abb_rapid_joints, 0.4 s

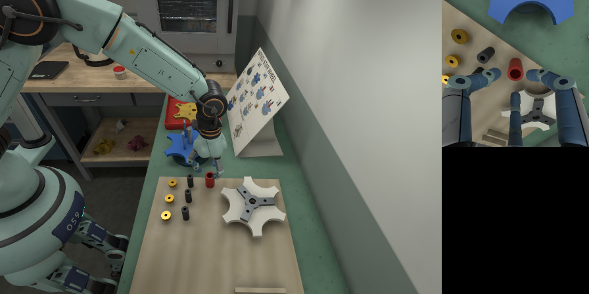R joints -12 33 94 -2 48 10, 519 108 92, 0 -1 -100, 100 6 -1, 45, tips 0 -34 146, 25 14 146, -25 14 146. Torso joints 315. Base. Camera 539 -347 631, 2 72 -70, 100 0 3
MoveAbsJ [-11.9,33.0,94.4,-1.9,48.4,9.5], vmax, fine, tool0;
g_MoveTo 44.5;
Set_thumb [0.0,-34.0,146.2];
Set_index [24.6,14.0,146.0];
Set_middle [-24.6,14.4,145.8];
Set_torso [314.6];
Set_base [0.0,0.0,0.0];

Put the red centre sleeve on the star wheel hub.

MoveAbsJ [-12.0,33.3,94.5,-2.0,47.8,9.8], vmax, fine, tool0;
g_MoveTo 43.7;
Set_thumb [0.0,-31.0,146.8];
Set_index [26.6,15.9,146.4];
Set_middle [-26.5,16.0,146.2];
